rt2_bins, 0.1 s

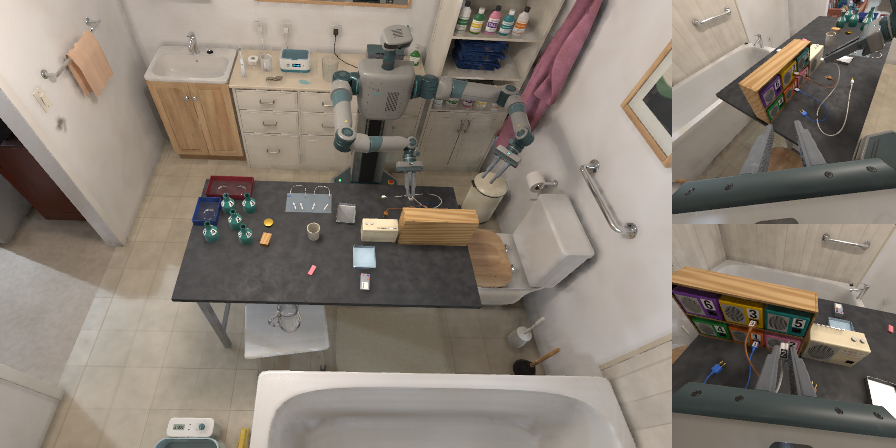R 662 122 175, 79 6 -61, 8 -100 0, 17. L 605 509 249, 49 -59 -64, -77 -64 0, 38. Base. Camera 1900 -315 1592, -59 3 -81, 0 100 4

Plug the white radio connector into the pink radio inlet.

0 134 125 113 127 130 125 255 128 128 128 128 128 128 179 128 128 128
